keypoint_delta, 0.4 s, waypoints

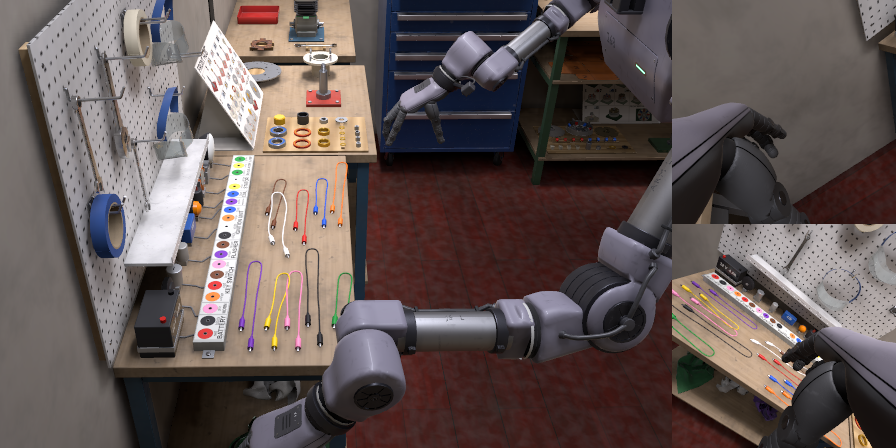R 181 721 1411, 0 100 0, -100 0 -2, 96, tips 15 -12 123, 26 105 124, 5 106 125, -16 106 122, -40 102 103. L -65 775 570, 0 100 0, 100 0 2, 92, tips 15 12 123, 26 -105 124, 5 -86 123, -15 -91 123, -39 -96 106. Base. Camera 1000, 0 56 83, 100 0 0

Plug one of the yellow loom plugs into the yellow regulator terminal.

L500500500479500500521500500t500500500i500501500m500542455r504553448l512559457
